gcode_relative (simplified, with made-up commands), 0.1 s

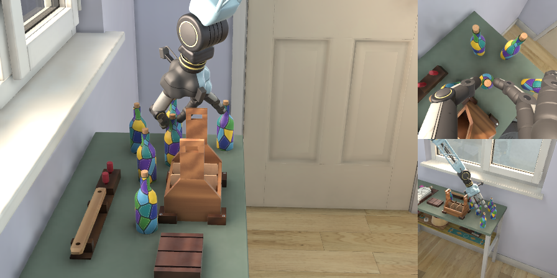R 756 -363 128, 28 -36 -89, -75 -66 4, 24, tips 0 -25 175, 30 120 161, 0 22 178, -30 124 157. Base. Camera 605 906 670, 5 -90 -42, -100 -5 1

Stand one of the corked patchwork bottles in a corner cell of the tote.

G91 G1 X0.0 Y0.0 Z0.0 A0.0 B0.0 C0.0 S16.5
M100 (thumb) 0.0 1.6 0.0
M100 (middle) 0.0 -2.1 0.0
